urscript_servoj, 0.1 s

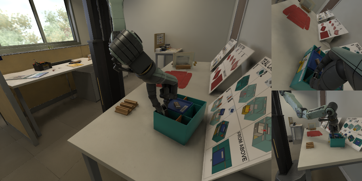R joints 38 42 54 40 -107 -114, 618 -271 899, 15 2 -99, 16 99 4, 6, tips 22 39 148, 21 73 150, 8 54 76, -14 52 68. Torso joints 686. Base. Camera 832 -624 1154, -64 64 -41, 73 68 -7
servoj([0.6705, 0.7302, 0.9493, 0.6920, -1.8663, -1.9822])
rq_move(242)
set_thumb([0.022, 0.039, 0.148])
set_index([0.021, 0.073, 0.150])
set_middle([0.008, 0.054, 0.076])
set_ring([-0.014, 0.052, 0.068])
set_torso([0.686])
set_base([0.000, 0.000, 0.0000])

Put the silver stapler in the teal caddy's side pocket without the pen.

servoj([0.6683, 0.7615, 0.8665, 0.6859, -1.8398, -1.9907])
rq_move(255)
set_thumb([0.023, 0.053, 0.144])
set_index([0.023, 0.059, 0.146])
set_ring([-0.013, 0.051, 0.068])
set_base([0.000, 0.000, 0.0003])
